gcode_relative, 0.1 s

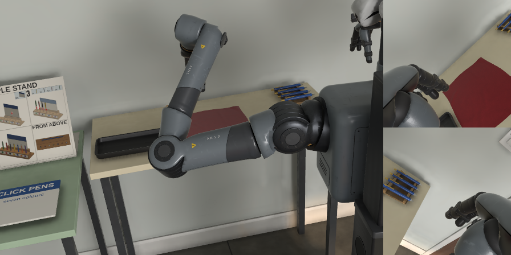R 546 -126 1062, 0 0 -100, 100 0 0, 96, tips 17 -13 122, 29 106 124, 6 107 125, -18 107 121. L 450 406 1072, 0 0 -100, -100 0 0, 96, tips 17 13 122, 29 -106 123, 6 -107 125, -18 -107 121. Base. Camera -864 426 1622, 88 2 -48, -4 -99 -11

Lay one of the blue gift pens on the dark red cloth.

M100 (base) 1.8 0.0 0.2
